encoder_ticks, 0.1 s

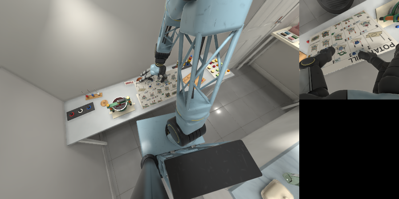R joints -13 16 -14 135 17 30 -90, 502 22 307, 2 8 -100, 27 96 8, 64, tips 0 -53 176, 30 125 157, 0 34 162, -30 124 157. Torso joints 702. Base. Camera 1 190 983, 44 -10 -89, -22 -97 0
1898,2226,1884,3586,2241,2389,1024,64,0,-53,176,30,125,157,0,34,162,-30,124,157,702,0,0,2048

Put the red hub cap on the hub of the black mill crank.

1964,2241,1864,3571,2245,2394,989,51,0,-43,167,30,125,156,0,30,160,-30,125,157,702,0,0,2048
